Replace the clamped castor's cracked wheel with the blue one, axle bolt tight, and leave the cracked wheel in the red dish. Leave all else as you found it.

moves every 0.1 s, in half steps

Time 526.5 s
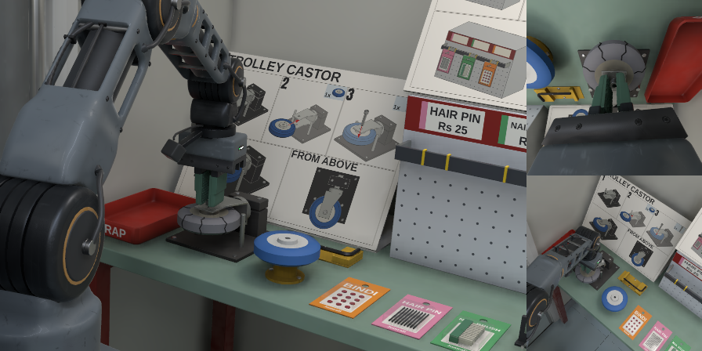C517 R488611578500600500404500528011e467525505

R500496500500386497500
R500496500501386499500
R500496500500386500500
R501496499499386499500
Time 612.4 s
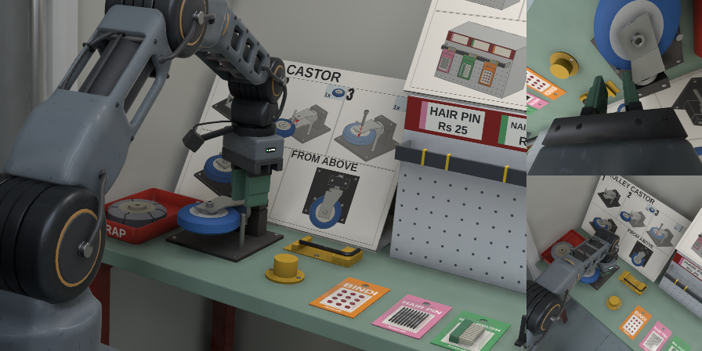C517 R505610579500600500436500577026e474529506

R547502500500400500500
R548502498500398500500
R547502500499398499500
R545500498500400497500
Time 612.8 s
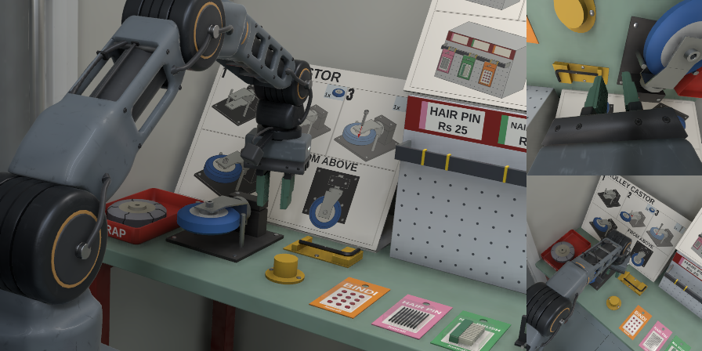C517 R513610578500600500403500523026e479533506

R547500500501400499500
R548502498500400500500
R547504500499400499500
R544506500499402499500
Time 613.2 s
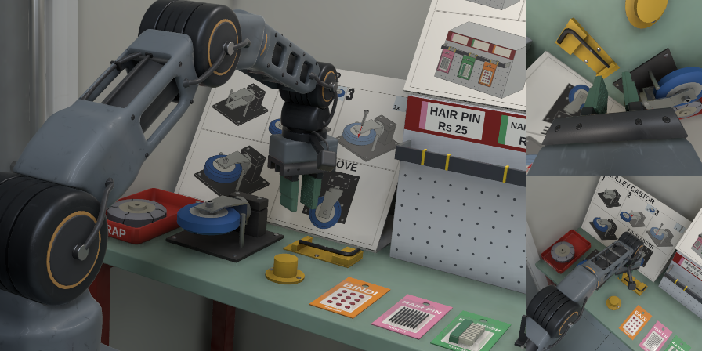C517 R524611578500600500416500445026e483537507

R541508500499410499500
R530520499501434499500
R518530499501460499500
R508528500500480500500
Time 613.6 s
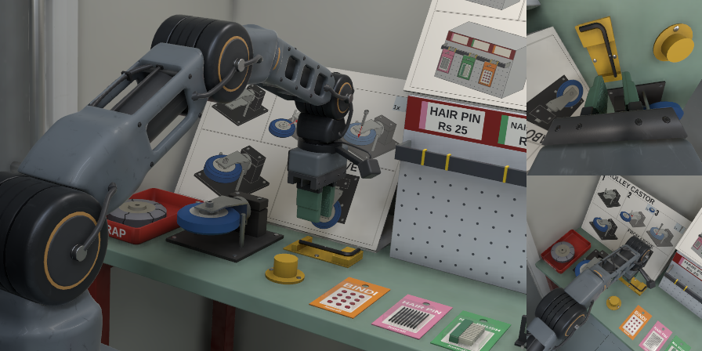C517 R530615578500600500446500416026e487542509

R503520500
hold
hold
hold
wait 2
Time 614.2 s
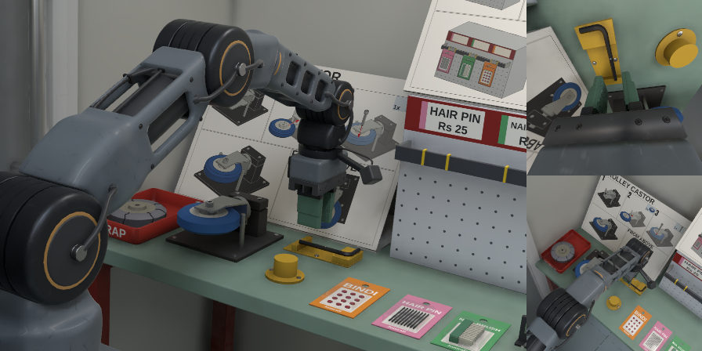C517 R530617578500600500447500415026e487543509

R501504501
R500510503
R500524503
R499536501
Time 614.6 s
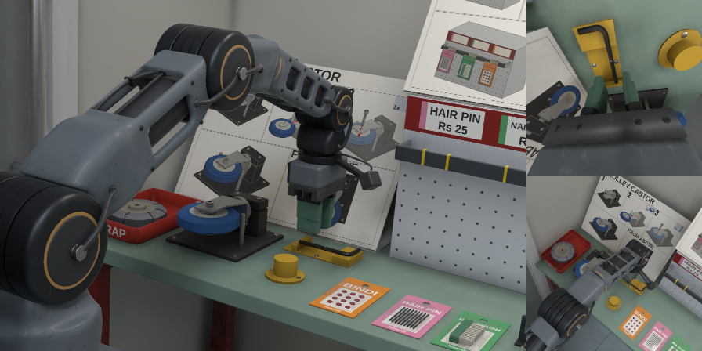C517 R530621579500600500447500415026e488545510

R499544501
R500544500
R501536501
R501524501
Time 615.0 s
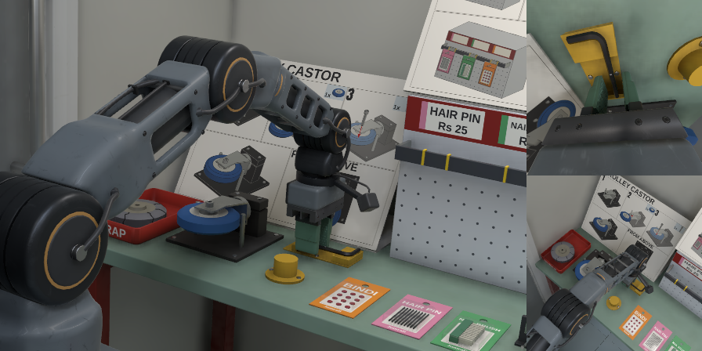C517 R530629579500600500447500415026e489549511

R500512500
R500504500
hold
R500500500500502500474
hold
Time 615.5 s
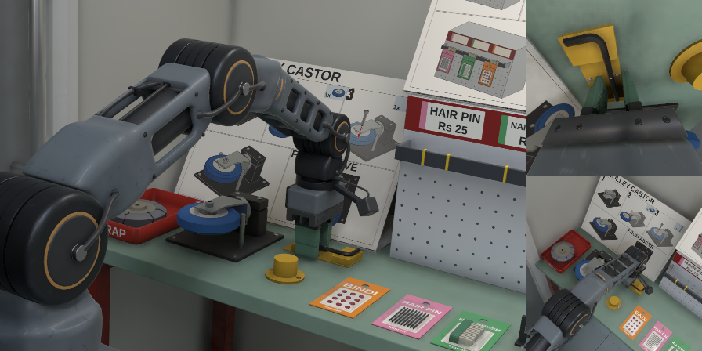C517 R530630579500600500447500415026e489549511

R500500500
hold
hold
hold
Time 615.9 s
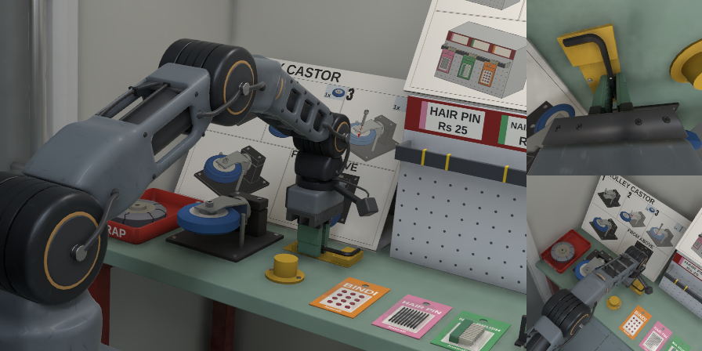C517 R530630579500600500447500415007e489549511

hold
hold
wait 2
R500498500
R500492500
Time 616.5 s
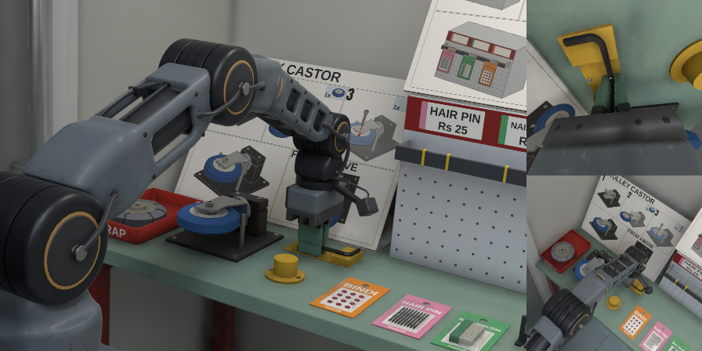C517 R530630579500600500447500415006e489549511

R500474500
R499454499501502499500
R496440498507514496500
R492436500514526495500
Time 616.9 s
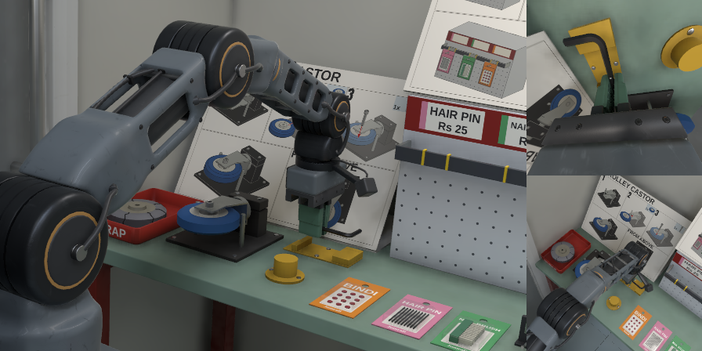C517 R530620579502600503441504419006e487544509

R489438500524542494500
R484444498530554494500
R483448497534558495500
R483452500535558497500
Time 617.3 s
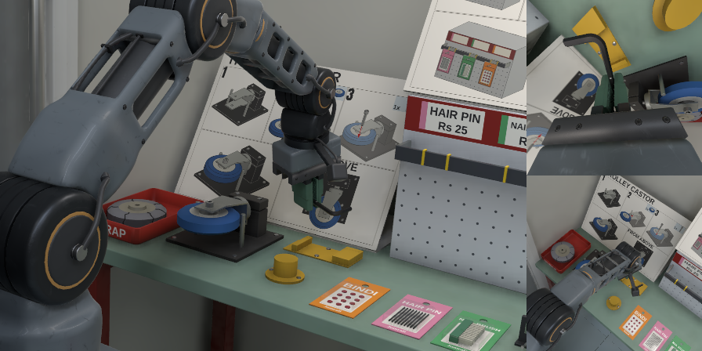C517 R526608578511597523416522450006e482529501

R484454498538558500500
R484456498541556502500
R484458498544554505500
R484460498545552510500
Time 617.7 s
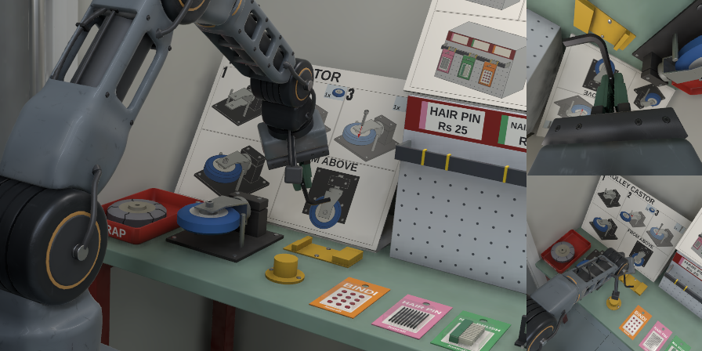C517 R523599578523587544404528495006e475518492

R484462498545550512500
R484466498548550515500
R482470498548548518500
R483474497550544521500
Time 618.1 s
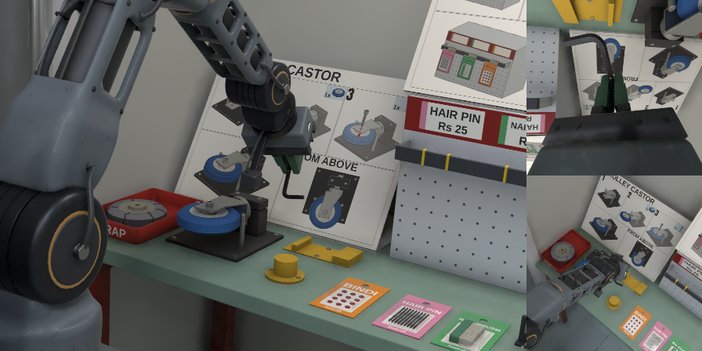C517 R519592578533572562408511536006e470511485

R483478497550542524500
R483482497550540527500
R480486497553536530500
R480490497553532532500
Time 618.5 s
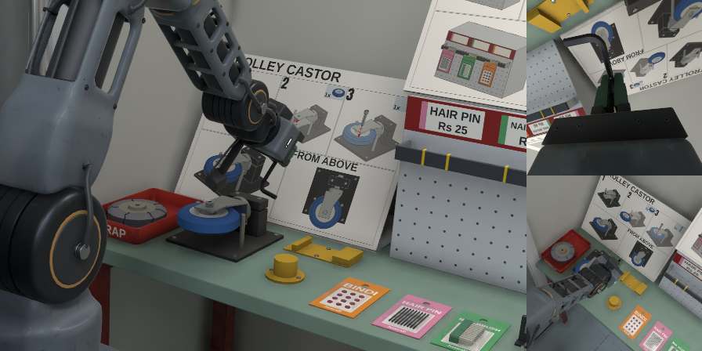C517 R516589577540553575423475559006e467509481

R480494497553530535500
R482498495553528535500
R480504494553526538500
R480508494554522540500
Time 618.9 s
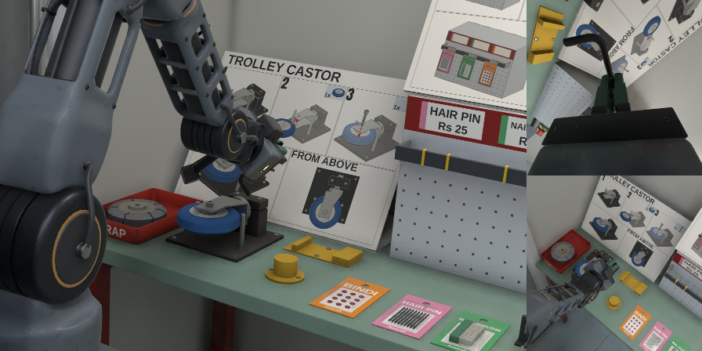C517 R512589576544534583447435555006e466509482

R479510495554518542500
R480514494554516542500
R480516494554514542500
R480518494554510542500
